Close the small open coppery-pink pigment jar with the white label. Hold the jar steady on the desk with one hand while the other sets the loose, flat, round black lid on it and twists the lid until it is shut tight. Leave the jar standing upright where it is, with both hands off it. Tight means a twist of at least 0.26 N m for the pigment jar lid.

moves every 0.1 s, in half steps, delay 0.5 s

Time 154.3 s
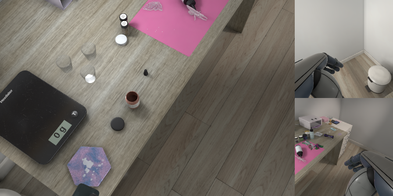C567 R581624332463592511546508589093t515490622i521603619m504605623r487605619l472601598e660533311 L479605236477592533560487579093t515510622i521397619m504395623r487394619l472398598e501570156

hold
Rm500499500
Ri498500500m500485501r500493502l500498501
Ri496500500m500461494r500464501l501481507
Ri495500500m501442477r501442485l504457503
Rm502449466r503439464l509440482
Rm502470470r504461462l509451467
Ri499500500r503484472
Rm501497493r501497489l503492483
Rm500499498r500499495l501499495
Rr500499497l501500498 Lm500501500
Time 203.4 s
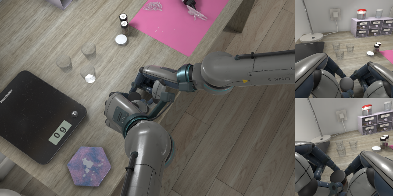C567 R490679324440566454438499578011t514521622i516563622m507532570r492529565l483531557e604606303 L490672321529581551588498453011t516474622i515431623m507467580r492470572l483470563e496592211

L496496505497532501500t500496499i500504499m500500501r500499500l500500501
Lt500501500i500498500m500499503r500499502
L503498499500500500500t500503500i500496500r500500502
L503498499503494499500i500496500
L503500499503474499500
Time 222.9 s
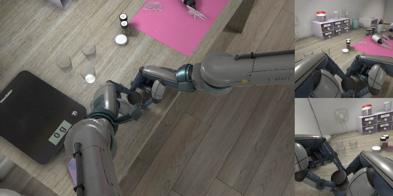C567 R490679324440565454438498579011t516522622i516563622m507533570r492529564l483531557e604606303 L489673322552580529550499413010t517475622i515432623m507467570r492471565l483469556e502577229

hold
hold
hold
hold
Lt499485496i503517497
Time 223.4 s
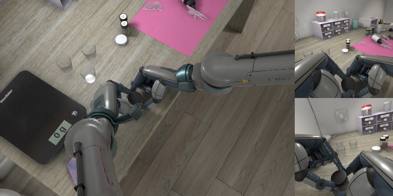C567 R490679324440565454438498579010t516522622i516563622m507533570r492529564l483531557e605606303 L489673322552581528550499413010t517475622i515433623m507467570r492471564l483469556e502577229

L504500500500500500500t499494499i501507499
L504500500500498500500t500501500i500499500r500500501
Lt500503500i500497500r500500501
L503500499502494501500t500504500i500495500r500500499
L503500499505488503500t499506500i500493500m500500505r500500503l500500505
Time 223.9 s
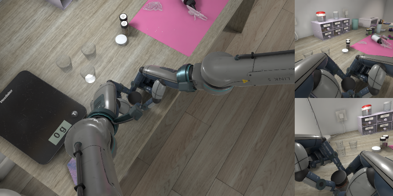C567 R490679324440565454438498579010t516522622i516563622m507533570r492529564l483531557e605606303 L489673322552581528550499413010t517475622i515433623m507467570r492471564l483469556e502577229

Rt502520495i503483496 L502502496507486503500t499504500i500492500m500499506
Rt501514497i502489498l501500500 L500502496507486503500i501493499m500498511r499498509l499500510
Rt501512497i501490498l501500501 L501502498507486503500m500499505l499500505
Rm500500501 L505502498505486503500t499500500i500500499m499500507r499499506
L510504498505488503500i499502501m499498507r500499503l500499502
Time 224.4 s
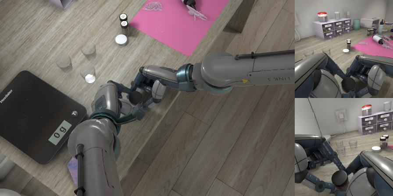C567 R490679324440565454438499578010t515522622i516563622m507533570r492529564l483531557e604606303 L489673322550581531553500415016t517479622i515429623m507467570r492471565l483469557e501577228

Rt501514497 L504502497505486504500r500499503l500499506
Rt502516496i502488497 L496502494501476503500m500499503
Rt502518496i502486497m500500499 L494502495500468500500i500501500m500499501l500499504
Rt503520495i503484496 L497504496501466498500
Rt503521494i503482495 L503504499499466497500e520552481
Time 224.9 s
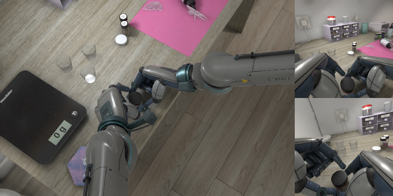C567 R490679324440565454438498578011t514521622i516563622m507532570r492529564l483531556e604606303 L490673322543580541563506423023t515481622i515422622m506466582r491470575l482469565e496585215

Rt503523493i503480494 L506504501499464497500t501500500
L508504502499450497500
L512504503499428497500t502500500
L515504505500424496500t503501500
L515506505502434496500
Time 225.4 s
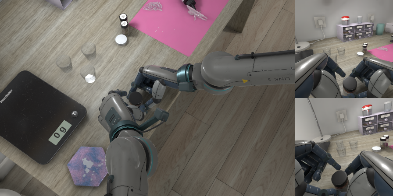C567 R490679324440565454438498578011t514522622i516563622m507533570r492529564l483531556e604606303 L489672320531581551579507440023t514482622i515424623m506464587r492468578l482468570e498604201

L513506506501458498500
Lt504505502
L506504507500496500500t504507502
Lt505507502
Lt505508502
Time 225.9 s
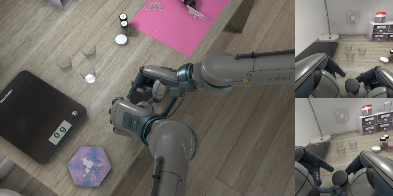C567 R490679325440565454438498578010t513523622i516563622m507533570r492529564l483531556e605606303 L489672320503581559599504490020t513478621i515424623m506464587r492468578l482468571e503613204

Lt506508502
Lt506509502
hold
Lt506510501
hold
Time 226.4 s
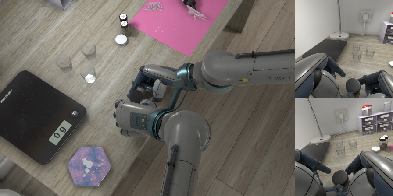C567 R490679325440565454438498578010t512523622i516564622m507533570r492529564l483531556e605606303 L489672320496581559600503503019t513478621i515424623m506464587r492468578l482468571e505614209

Lt506510501
Lt506510501
hold
Lt506511502
hold
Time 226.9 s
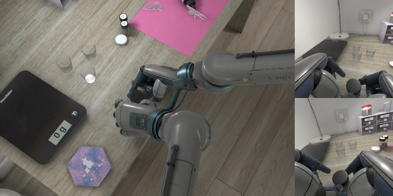C567 R490679325440565454438498578010t512523622i516564622m507533570r492529564l483531556e605606303 L489672320496581559600503503021t514479622i515424623m506464587r492468578l482468571e505614209

hold
Lt506511501
hold
hold
hold
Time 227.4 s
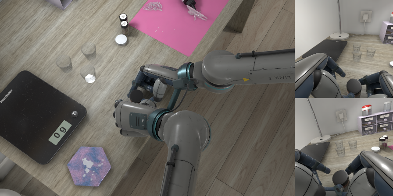C567 R490679325440565454438498578010t512523622i516564622m507533570r492529564l483531556e605606303 L489672320496581558600503503022t515480622i515424623m506464587r492468578l482468571e505614209

hold
hold
Lt505511500
hold
hold
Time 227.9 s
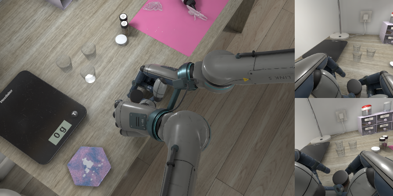C567 R490679325440565454438498578010t512524622i516564622m507533570r492529564l483531556e605606303 L489672320496581558600503503022t515481622i515424623m506464587r492468578l482468571e505614209

Lt504511501
Lt504510501
Lt504509501
Lt503508500
Lt503507500
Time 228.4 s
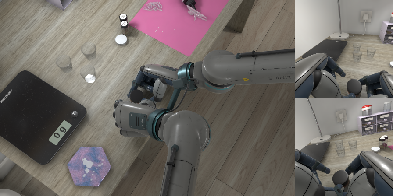C567 R490679325440565454438498578010t512524622i516564622m507533570r492529564l483531556e605606303 L489672320496581558600503503023t516482621i515424623m506464587r492468578l482468571e505614209

Lt503506500
Lt504505500
Lt504505499
hold
hold
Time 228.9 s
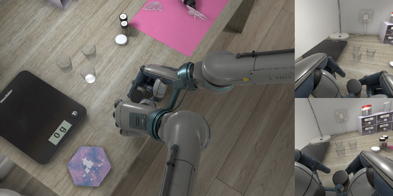C567 R490679325440565454438498578010t512524622i516564622m507533570r492529564l483531556e605606303 L489672320496581559600503503023t516481621i515424623m506464587r492468578l482468571e505614209

hold
hold
Lt503506501
hold
Lt502506501
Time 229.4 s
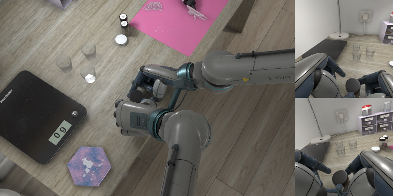C567 R490679325440565454438498578010t512524622i516564622m507533570r492529564l483531556e605606303 L489672320496581559600503503021t516480619i515424623m506464587r492468578l482468571e505614209

hold
hold
hold
hold
hold
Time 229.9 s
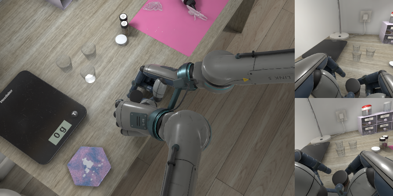C567 R490679325440565454438498578010t512524622i516564622m507533570r492529564l483531556e605606303 L489672320496581559600503503022t516480618i515424623m506464587r492468578l482468571e505614209

Lt502506501
hold
Lt501506501
hold
hold
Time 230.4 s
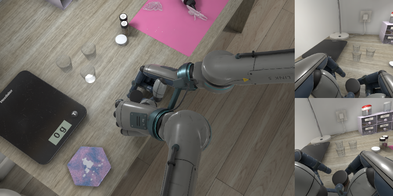C567 R490679325440565454438498578010t512524622i516564622m507533570r492529564l483531556e605606303 L489672320496581559600503503022t516480619i515424623m506464587r492468578l482468571e505614209

hold
hold
hold
hold
hold
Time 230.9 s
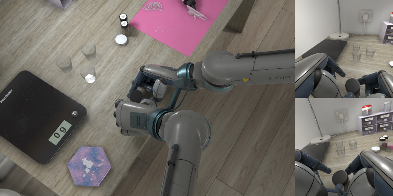C567 R490679325440565454438498578010t512524622i516564622m507533570r492529564l483531556e605606303 L489672320496581559600503503022t516480619i515424623m506464587r492468578l482468571e505614209

hold
hold
Lt501506501
hold
hold
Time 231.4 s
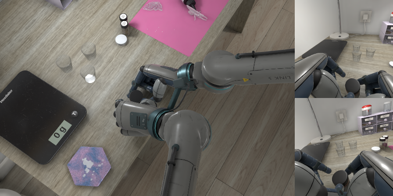C567 R490679325440565454438498578010t512524622i516564622m507533570r492529564l483531556e605606303 L489672320496581559600503503022t516480619i515424623m506464587r492468578l482468571e505614209

hold
hold
hold
hold
hold
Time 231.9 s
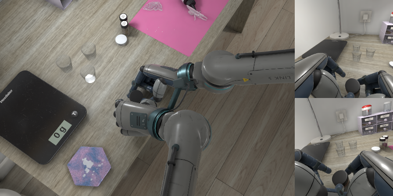C567 R490679325440565454438498578010t512524622i516564622m507533570r492529564l483531556e605606303 L489672320496581559600503503022t515481618i515424623m506464587r492468578l482468571e505614209

Lt501506501
hold
hold
hold
hold
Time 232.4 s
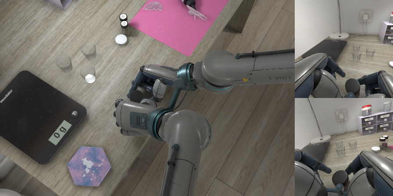C567 R490679325440565454438498578010t512524622i516564622m507533570r492529564l483531556e605606303 L489672320496581559600503503022t515481618i515424623m506464587r492468578l482468571e505614209

hold
hold
hold
hold
hold
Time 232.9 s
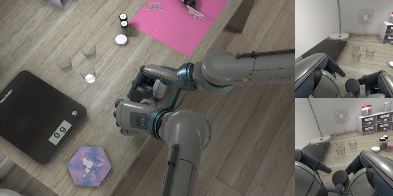C567 R490679325440565454438498578010t512524622i516564622m507533570r492529564l483531556e605606303 L489672320496581559600503503022t515481618i515424623m506464587r492468578l482468571e505614209

hold
hold
hold
hold
hold
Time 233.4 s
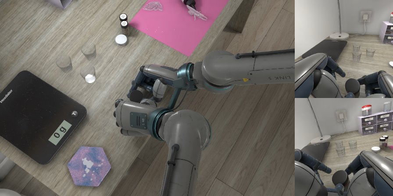C567 R490679325440565454438498578010t512524622i516564622m507533570r492529564l483531556e605606303 L489672320496581559600503503022t515481618i515424623m506464587r492468578l482468571e505614209

hold
hold
hold
Lt501507501
hold
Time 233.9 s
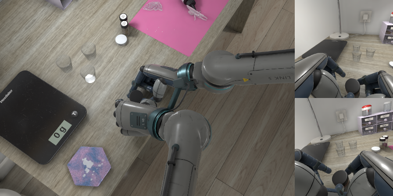C567 R490679325440565454438498578010t512524622i516564622m507533570r492529564l483531556e605606303 L489672320496581559600503503022t515481618i515424623m506464587r492468578l482468571e505614209

hold
hold
hold
hold
hold
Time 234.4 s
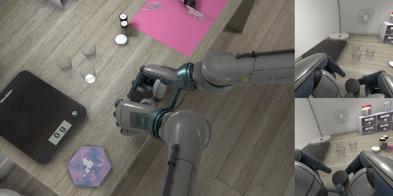C567 R490679325440565454438498578010t512524622i516564622m507533570r492529564l483531556e605606303 L489672320496581559600503503022t515481618i515424623m506464587r492468578l482468571e505614209

hold
hold
Lt501507501
hold
hold
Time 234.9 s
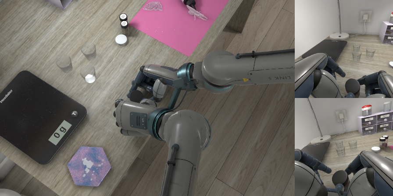C567 R490679325440565454438498578010t512524622i516564622m507533570r492529564l483531556e605606303 L489672320496581559600503503022t515481618i515424623m506464587r492468578l482468571e505614209

hold
hold
Lt501508501
hold
hold
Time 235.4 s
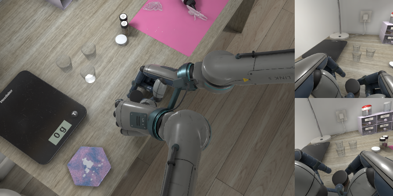C567 R490679325440565454438498578010t512524622i516564622m507533570r492529564l483531556e605606303 L489672320496581559600503503023t515481618i515424623m506464587r492468578l482468571e505614209

hold
hold
hold
Lt501508501
hold
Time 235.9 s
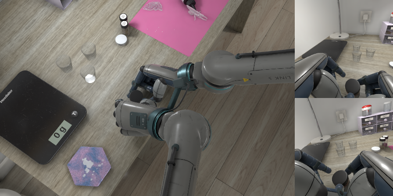C567 R490679325440565454438498578010t512524622i516564622m507533570r492529564l483531556e605606303 L489672320496581559600503503023t515481618i515424623m506464587r492468578l482468571e505614209

Lt501509501
hold
hold
hold
L508504506500510500500t501509501
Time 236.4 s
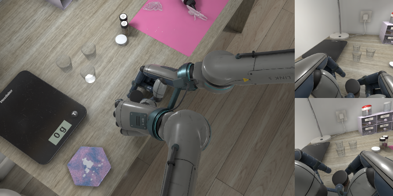C567 R490679325440565454438498578010t512524622i516564622m507533570r492529564l483531556e605606303 L489672320496581559600503503023t515482618i515424623m506464587r492468578l482468571e505614209

L507504508500518500500t501510500
L506504510500522500500
L507504508503520499500
L506504505503514499500t500510501
Lt500510501
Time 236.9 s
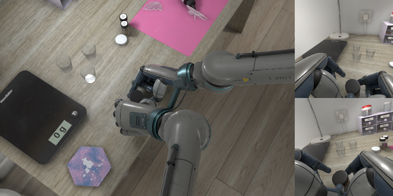C567 R490679325440565454438498578010t512523622i516564622m507533570r492529564l483531556e605606303 L489672320496581559600503502023t515482618i515424623m506464587r492468578l482468571e505614209

L509506504500502500500
L509506504
hold
hold
Lt499509501
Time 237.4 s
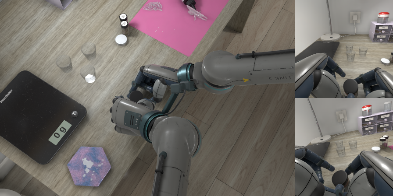C567 R490679325440565454438498578010t512523622i516564622m507533570r492529564l483531556e605606303 L489672321505581559599503487025t516483618i515424623m506464587r492468578l482468571e504613206

hold
hold
hold
hold
hold
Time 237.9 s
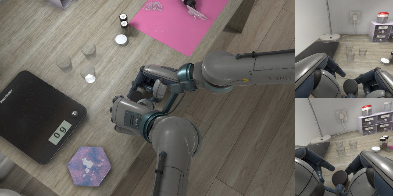C567 R490679325440565454438498578010t512523622i516563622m507533570r492529564l483531556e605606303 L489672321505581559599503487025t516484618i515424623m506464587r492468578l482468571e504613206

hold
hold
hold
hold
hold
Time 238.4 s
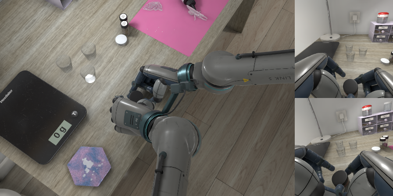C567 R490679325440565454438498578010t512523622i516563622m507533570r492529564l483531556e605606303 L489672321505581559599503487025t515484618i515424623m506464587r492468578l482468571e504613206

hold
hold
hold
hold
hold
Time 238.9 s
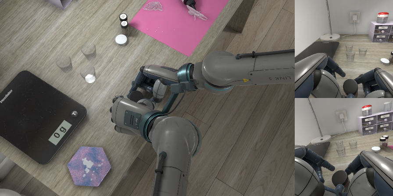C567 R490679325440565454438498578010t512523622i516563622m507533570r492529564l483531556e605606303 L489672321505581559599503487025t515484618i515424623m506464587r492468578l482468571e504613206

hold
hold
hold
hold
Lt499509501
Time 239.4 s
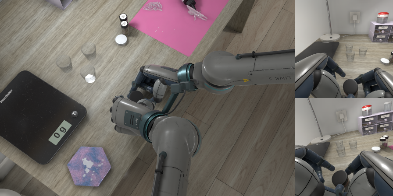C567 R490679325440565454438498578010t512523622i516563622m507533570r492529564l483531556e605606303 L489672321505581559599503487025t515484618i515424623m506464587r492468578l482468571e504613206

hold
Lt499509500
hold
hold
hold
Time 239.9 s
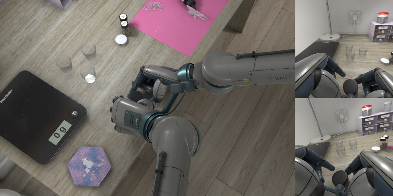C567 R490679325440565454438498578010t512523622i516563622m507533570r492529564l483531556e605606303 L489672321505581559599503487025t515484618i515424623m506464587r492468578l482468571e504613206

hold
hold
hold
hold
hold
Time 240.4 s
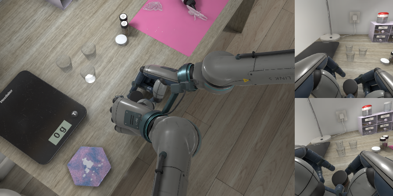C567 R490679325440565454438498578010t512523622i516563622m507533570r492529564l483531556e605606303 L489672321505581559599503487025t515484617i515424623m506464587r492468578l482468571e504613206

hold
hold
hold
hold
Lt500509501
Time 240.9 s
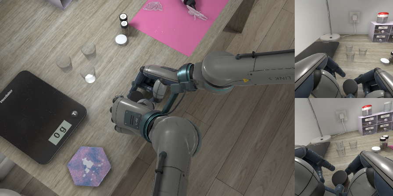C567 R490679324440565454438498578010t512523622i516563622m507533570r492529564l483531556e605606303 L489672321505581559599503487025t515484617i515424623m506464587r492468578l482468571e504613206

hold
hold
hold
hold
hold
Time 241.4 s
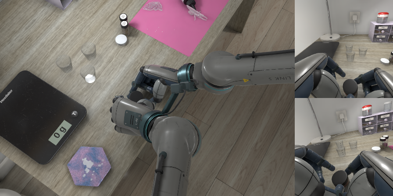C567 R490679324440565454438498578010t512523622i516563622m507533570r492529564l483531556e605606303 L489672321505581559599503487025t515484617i515424623m506464587r492468578l482468571e504613206

hold
hold
hold
hold
hold
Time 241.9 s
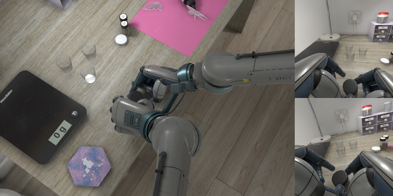C567 R490679324440565454438498578010t512523622i516563622m507533570r492529564l483531556e605606303 L489672321505581559599503487025t515484617i515424623m506464587r492468578l482468571e504613206

Lt501509501
hold
hold
hold
hold
